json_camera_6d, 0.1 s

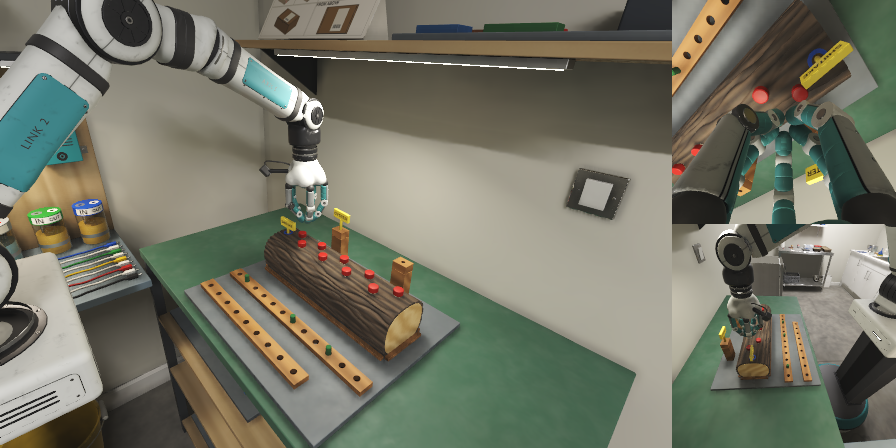R -76 -21 900, -2 91 42, 81 -24 54, 11, tips 0 -13 147, 15 -5 147, 8 11 147, -9 12 147, -12 -4 147. Base. Camera 561, 4 -90 -43
{"arm": {"position": [-0.076, -0.021, 0.900], "rotation": [-0.589, -0.350, 0.729, 0.808, -0.237, 0.539], "gripper": 0.011, "thumb": [0.000, -0.013, 0.147], "index": [0.015, -0.005, 0.147], "middle": [0.008, 0.011, 0.147], "ring": [-0.009, 0.012, 0.147], "little": [-0.012, -0.004, 0.147]}, "base": [0.000, 0.000, 0.000]}

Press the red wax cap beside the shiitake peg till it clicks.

{"arm": {"position": [-0.084, -0.023, 0.917], "rotation": [-0.493, -0.388, 0.779, 0.869, -0.186, 0.458], "gripper": 0.000, "thumb": [0.000, -0.008, 0.147], "index": [0.010, -0.004, 0.147], "middle": [0.004, 0.006, 0.146], "ring": [-0.005, 0.008, 0.147], "little": [-0.006, -0.002, 0.146]}, "base": [0.000, 0.000, 0.000]}
